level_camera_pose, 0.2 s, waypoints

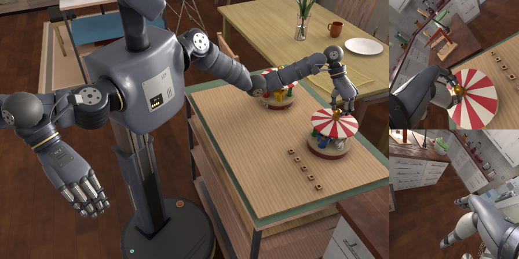R -271 573 441, 0 100 0, 76 0 -65, 96, tips 15 -12 123, 21 106 124, 4 106 125, -13 107 122, -28 104 102. L 533 831 1004, 0 100 0, -47 0 88, 27, tips 16 -25 125, 24 -67 125, 7 -67 125, -10 -42 56, -22 -42 51. Base. Camera 1903, -4 67 74, 100 5 0
R432643360500600500576500435096t500500500i500500500m500500500r500500500l500500500 L633708501500600500453500588027t500500500i500500500m500500500r500500500l500500500 B500500500

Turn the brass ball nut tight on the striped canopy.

L633708501500600500417500556026t500499500l501500500
